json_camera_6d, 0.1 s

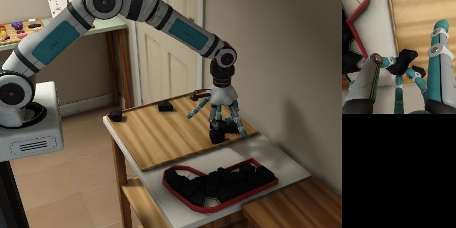R 170 28 1361, 3 85 53, 58 -45 68, 36, tips 0 -25 146, 105 -34 136, 15 20 147, -16 22 146, -109 -36 133. Base. Camera 849, -3 -85 -52
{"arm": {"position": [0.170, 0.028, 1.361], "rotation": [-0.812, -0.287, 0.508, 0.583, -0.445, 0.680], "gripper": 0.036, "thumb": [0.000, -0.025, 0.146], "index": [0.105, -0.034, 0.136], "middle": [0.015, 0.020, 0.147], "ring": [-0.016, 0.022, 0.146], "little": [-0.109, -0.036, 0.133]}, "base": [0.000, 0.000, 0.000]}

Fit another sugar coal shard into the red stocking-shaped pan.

{"arm": {"position": [0.173, 0.048, 1.329], "rotation": [-0.512, -0.438, 0.739, 0.858, -0.294, 0.420], "gripper": 0.021, "thumb": [0.000, -0.023, 0.145], "index": [0.110, -0.035, 0.132], "middle": [0.013, 0.017, 0.145], "ring": [-0.016, 0.021, 0.146], "little": [-0.109, -0.036, 0.132]}, "base": [0.000, 0.000, 0.000]}
